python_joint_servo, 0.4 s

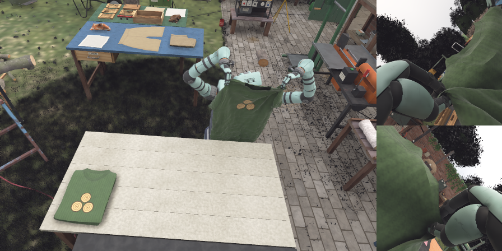R joints 168 73 -67 93 131 -124 84, 444 -171 512, 52 -5 -85, 84 23 50, 0, tips 14 38 102, 19 46 106, 5 43 104. L joints 138 79 -33 89 138 -102 52, 444 178 513, 41 -41 -82, -58 58 -58, 0, tips 17 -39 102, 19 -50 106, 5 -48 104. Torso joints 76. Base. Camera 1625 -381 1372, -69 0 -73, -5 100 4
right.servo_j([2.932, 1.283, -1.165, 1.628, 2.283, -2.159, 1.460])
right.gripper.move(0.000)
right.move_thumb(0.014, 0.038, 0.102)
right.move_index(0.019, 0.046, 0.106)
right.move_middle(0.005, 0.043, 0.104)
left.servo_j([2.414, 1.374, -0.576, 1.549, 2.411, -1.782, 0.902])
left.gripper.move(0.000)
left.move_thumb(0.017, -0.039, 0.102)
left.move_index(0.019, -0.050, 0.106)
left.move_middle(0.005, -0.048, 0.104)
torso.move(0.076)
base.move(0.000, 0.000, 0.000)

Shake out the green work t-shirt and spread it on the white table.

right.servo_j([2.947, 1.282, -1.168, 1.628, 2.294, -2.171, 1.470])
right.move_thumb(0.018, 0.070, 0.081)
right.move_index(0.016, 0.018, 0.089)
right.move_middle(0.004, 0.032, 0.097)
left.servo_j([2.426, 1.379, -0.576, 1.553, 2.419, -1.790, 0.912])
left.move_thumb(0.019, -0.069, 0.081)
left.move_index(0.016, -0.023, 0.091)
left.move_middle(0.004, -0.037, 0.098)
base.move(0.100, -0.001, -0.003)
